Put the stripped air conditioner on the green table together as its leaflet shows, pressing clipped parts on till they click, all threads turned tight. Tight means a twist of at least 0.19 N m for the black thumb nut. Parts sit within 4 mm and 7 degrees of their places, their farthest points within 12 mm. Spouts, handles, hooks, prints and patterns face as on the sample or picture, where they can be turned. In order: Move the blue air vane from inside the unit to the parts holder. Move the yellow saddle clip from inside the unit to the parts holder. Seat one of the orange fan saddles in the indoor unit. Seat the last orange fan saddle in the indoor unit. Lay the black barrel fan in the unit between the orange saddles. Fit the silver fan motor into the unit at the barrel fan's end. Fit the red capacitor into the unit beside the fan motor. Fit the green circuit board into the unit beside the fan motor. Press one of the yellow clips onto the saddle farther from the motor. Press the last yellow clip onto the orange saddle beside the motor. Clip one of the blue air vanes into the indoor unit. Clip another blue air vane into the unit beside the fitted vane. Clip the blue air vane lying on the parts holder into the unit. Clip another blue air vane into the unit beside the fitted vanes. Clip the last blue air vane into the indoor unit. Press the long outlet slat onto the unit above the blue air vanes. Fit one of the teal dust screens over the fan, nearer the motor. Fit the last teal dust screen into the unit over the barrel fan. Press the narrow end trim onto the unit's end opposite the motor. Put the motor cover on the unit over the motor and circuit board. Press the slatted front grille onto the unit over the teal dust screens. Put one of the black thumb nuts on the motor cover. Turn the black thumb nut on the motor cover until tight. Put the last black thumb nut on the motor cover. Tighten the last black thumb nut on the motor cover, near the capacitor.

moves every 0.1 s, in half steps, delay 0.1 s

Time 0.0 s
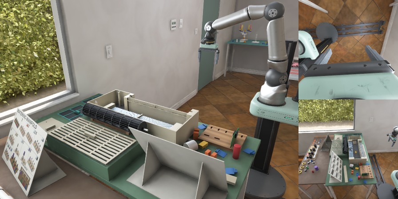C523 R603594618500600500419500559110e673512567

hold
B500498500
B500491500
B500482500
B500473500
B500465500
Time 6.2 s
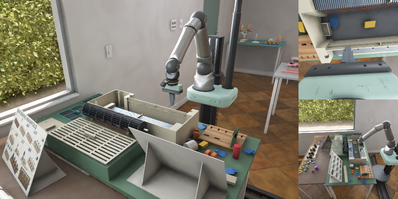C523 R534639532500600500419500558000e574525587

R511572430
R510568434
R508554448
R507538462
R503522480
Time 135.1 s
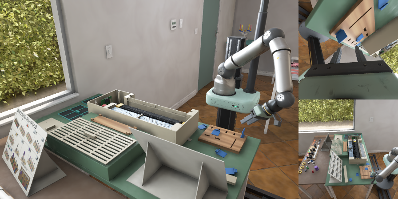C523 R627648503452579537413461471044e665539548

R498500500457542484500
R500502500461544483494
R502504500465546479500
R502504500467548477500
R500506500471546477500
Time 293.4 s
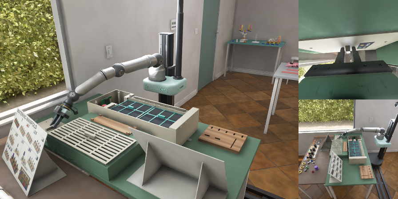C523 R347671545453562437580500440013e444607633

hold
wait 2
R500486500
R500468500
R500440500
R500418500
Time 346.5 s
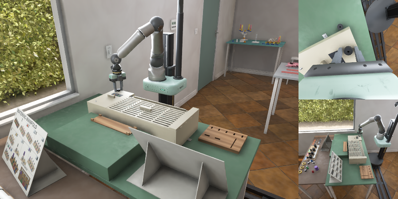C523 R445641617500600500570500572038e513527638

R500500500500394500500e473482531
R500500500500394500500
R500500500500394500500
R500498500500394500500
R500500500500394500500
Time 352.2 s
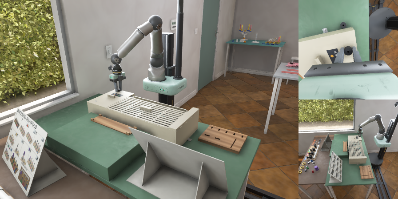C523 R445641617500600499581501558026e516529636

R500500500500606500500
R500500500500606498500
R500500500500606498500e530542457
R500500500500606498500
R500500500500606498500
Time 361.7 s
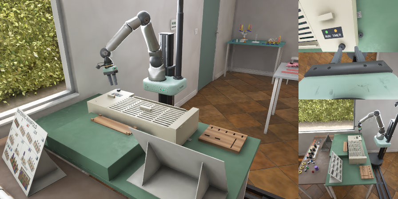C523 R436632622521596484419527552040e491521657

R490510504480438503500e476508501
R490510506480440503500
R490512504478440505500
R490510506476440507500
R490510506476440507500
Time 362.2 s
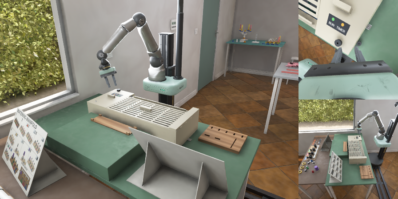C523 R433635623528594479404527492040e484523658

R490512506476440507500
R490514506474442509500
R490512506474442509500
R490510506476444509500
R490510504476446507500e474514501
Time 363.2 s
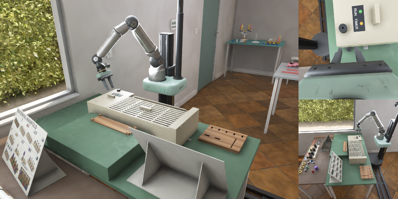C523 R429640625538588473442500418040e471528662

R500500500
hold
hold
hold
R500510500
R502522500502502500500
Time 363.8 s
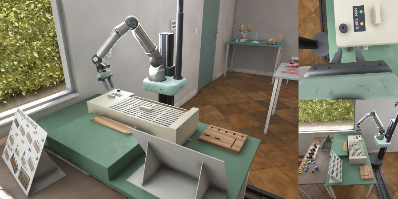C523 R429640625538588473442500418040e471528662

R502540500
R502556500
R500564502
R500564502
R500556500
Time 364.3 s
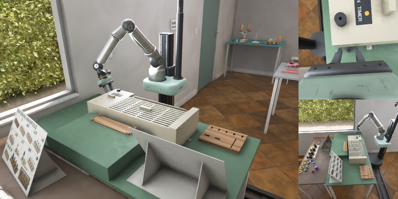C523 R429655625538588473442500419040e463535658

R498544500
R498524500
R500510500
hold
hold
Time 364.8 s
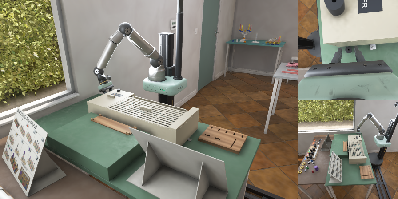C523 R429662625538588473442500419040e460538657

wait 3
R500510500
R500520500498502500500
R500534500e484520489
R500542500
R498536498
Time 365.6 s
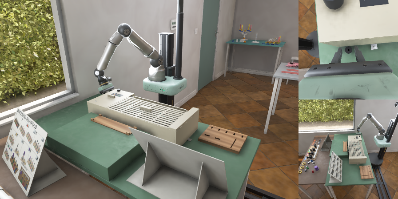C523 R429668626538588472441500419040e457543655

R498522500
hold
R500502500
R500500500500500500460
hold
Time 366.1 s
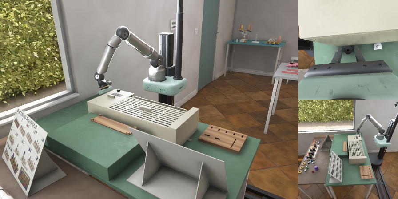C523 R429672625538588472441500419040e455545654

hold
hold
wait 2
R500488500
R500472500
R500448500
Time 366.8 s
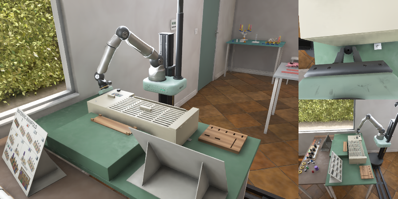C523 R429670625538588472441500419026e456543655

R500428500
R502412500
R502402500
R500398500e551454520
R498400498
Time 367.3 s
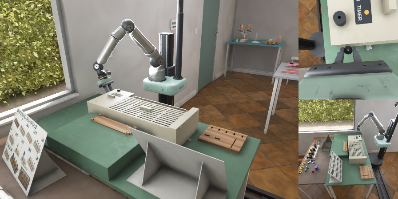C523 R429647625538588472441500419026e469529661

R495414480500494500500
R489434462500488500500
R480466433500486500500
R473490413500488500500
R469502405500488500500
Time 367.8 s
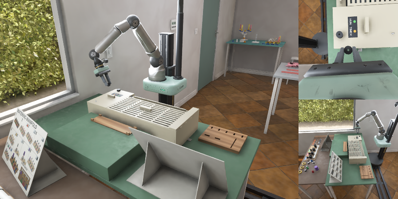C523 R426629614540589475448500415026e471530658

R472504403500488500500
R472504403500488500500e470556443
R471506405498488500500e470564443
R471512407498490500500
R473516413498490500500
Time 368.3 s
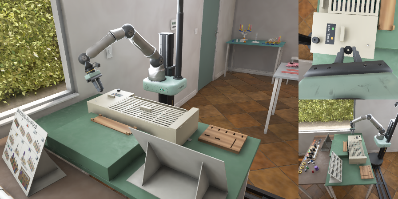C523 R417630588543588481458500409026e462547643

R481516431500492500500
R486512453500494500500
R491506474
R494504488
hold
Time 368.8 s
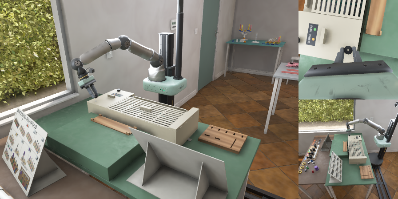C523 R413634573544588483464501407026e457559636

hold
hold
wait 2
R500510500
R500518500498500500500
R500520500
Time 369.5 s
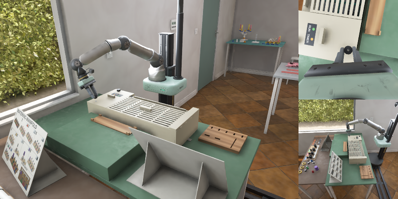C523 R413635573544588483464500407026e456560636

R500518500
R500514500
R500510500
R500506500
hold
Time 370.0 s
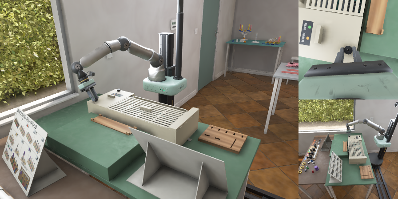C523 R413639573544588483464500407026e456561636

hold
R500502500500500500512
hold
hold
hold
R500500500502500504500
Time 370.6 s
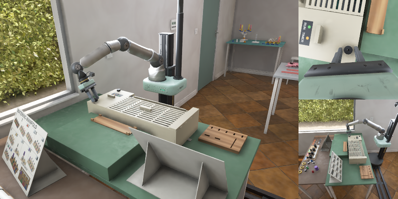C523 R413639573544588483464500407038e456561636

R500502500504500510500
R500502500507500520500
R498502500511500530500
R500502500513500534500
R500502500515500537500
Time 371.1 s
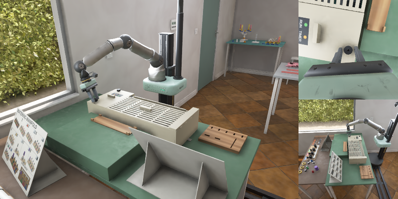C523 R413640573527596489464499407038e465554633

R498502500515500535500e559476474
R498502500511500528500
R498500500507500520500
R500500502506500512500
R500500500504500506500
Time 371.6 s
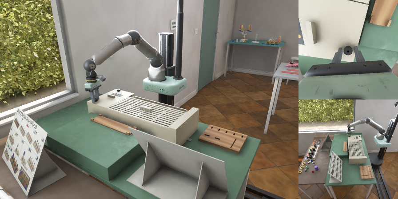C523 R412640573502600499464500407038e476549628

hold
R500500500
hold
hold
R500500500500478500500
R500500500500454500500
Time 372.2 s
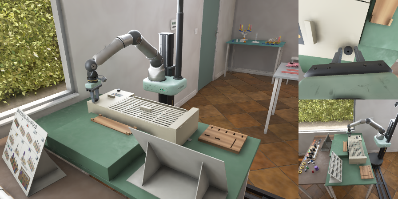C523 R413640573500600500466500406038e476549628

R500500500500438500500
R500500500500428500500
R500500500500434500500
R500500500500448500500e494498506
R500500500500470500500
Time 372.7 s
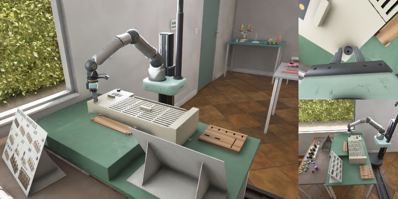C523 R412640573500600500525500403038e473548631

hold
hold
R500500500500502500482
hold
hold
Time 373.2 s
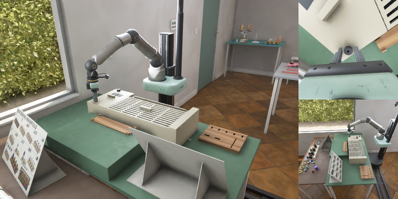C523 R412640573500600500532500405026e473548631

hold
hold
R500500500500500500493
R500500500500500500504
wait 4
R500500500500526500500
R500500500500554500500
R500500500500576500500
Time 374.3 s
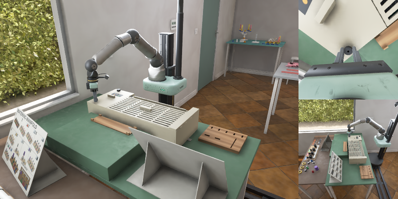C523 R412640573500600500512500401026e474548631

R500500500500592500500
R500500500500600500500e523508479
R500500500500602500500
R500500500500600500500
R500500500500600500500
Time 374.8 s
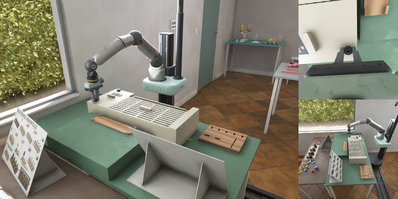C523 R413640573500600500427500432026e479550626

R500500500500600500500e521512481
R500500500500600500500
R500500500500600500500
R500500498500602500500
R500500498500602500500
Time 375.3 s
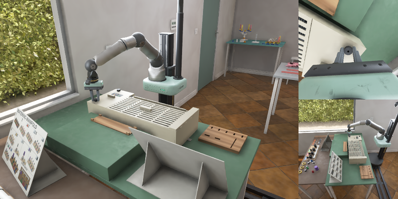C523 R413640573500600500403500522026e484553621

R500500498500600500500e519516481
R498500500500600500500
R498500500500600500500
R498500500500600500500e517520483
R498500500500602500500
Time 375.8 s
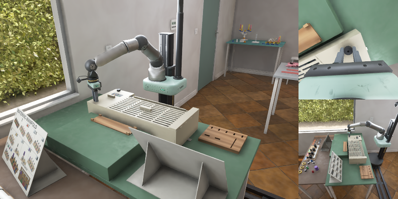C523 R413640573500600500463500593026e489558616

R498500500500602500500
R498500500500600500500
R498500500500600500500
R498500500500600500500e513524482
R498500500500600500500
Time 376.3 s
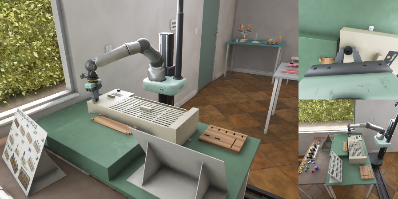C523 R413640573500600500557500582026e492563612

R498500500500602500500
R498500500500602500500
R500500500500600500500e509522486
R500500500500600500500
R500500500500602500500
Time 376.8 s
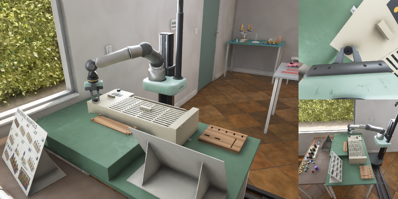C523 R413640573500600500600500499026e495568609

R500500500500600500500
R500500500500598498500e504522490
R500500500500584498500
R500500500500564500512
R500500500500536500500
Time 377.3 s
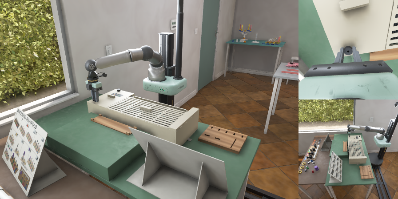C523 R412640573500600500566500425032e496572607

hold
hold
hold
hold
R500500500500474500500
R500500500500444500500
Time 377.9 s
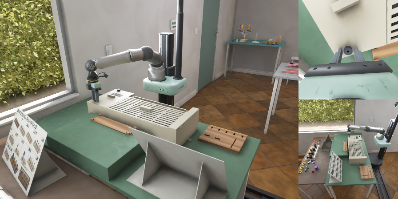C523 R413641573500600500565500424038e496572607

R500500500500422500500e496488506
R500500500500408500500
R500500500500402500500e494484508
R500500502500400500500
R500500500500398500500
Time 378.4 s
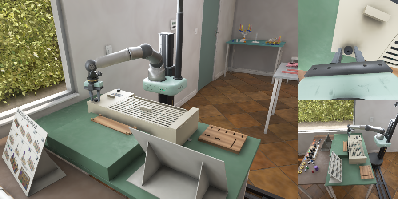C523 R412641573500600500600500496038e494567609

R500498500500398500500e492484510
R500500500500400500500
R500500498500400500500
R500500500500398500500
R500500500500400500500e490484510
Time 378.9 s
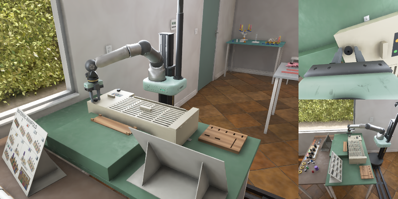C523 R412640573500600500559500581038e491562613

R500500500500400500500
R500500500500398500500
R500500502500400500500
R500500500500400500500e489488514
R500500500500400500500
